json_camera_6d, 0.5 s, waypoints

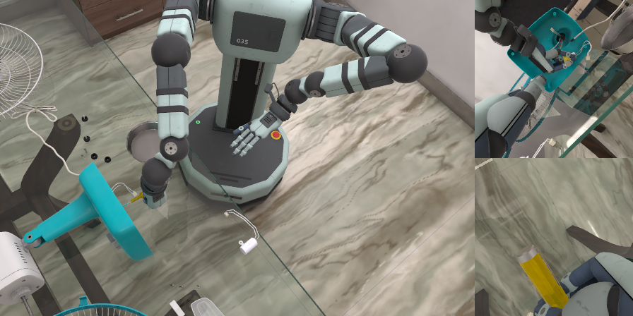R -252 88 1172, -60 -13 79, 34 86 39, 0, tips 14 35 103, 15 42 104, 5 39 52, -9 36 47. L 38 -42 1232, -31 64 70, 66 -38 65, 25, tips 47 -87 62, 23 -122 80, 4 -126 89, -15 -121 82. Camera 1133, 11 -50 -86
{"right": {"position": [-0.252, 0.088, 1.172], "rotation": [0.728, -0.501, 0.469, 0.338, 0.856, 0.390], "gripper": 0.000, "thumb": [0.014, 0.035, 0.103], "index": [0.015, 0.042, 0.104], "middle": [0.005, 0.039, 0.052], "ring": [-0.009, 0.036, 0.047]}, "left": {"position": [0.038, -0.042, 1.232], "rotation": [-0.685, -0.662, 0.305, 0.659, -0.384, 0.647], "gripper": 0.025, "thumb": [0.047, -0.087, 0.062], "index": [0.023, -0.122, 0.080], "middle": [0.004, -0.126, 0.089], "ring": [-0.015, -0.121, 0.082]}}

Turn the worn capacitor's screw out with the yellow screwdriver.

{"right": {"position": [-0.250, 0.092, 1.172], "rotation": [0.777, -0.432, 0.458, 0.473, 0.881, 0.027], "gripper": 0.000, "thumb": [0.016, 0.064, 0.086], "index": [0.020, 0.015, 0.086], "middle": [0.005, 0.038, 0.052], "ring": [-0.009, 0.036, 0.047]}, "left": {"position": [0.038, -0.042, 1.232], "rotation": [-0.677, -0.667, 0.312, 0.669, -0.379, 0.640], "gripper": 0.024, "thumb": [0.047, -0.087, 0.063], "index": [0.022, -0.122, 0.080], "middle": [0.004, -0.125, 0.089], "ring": [-0.015, -0.121, 0.082]}}
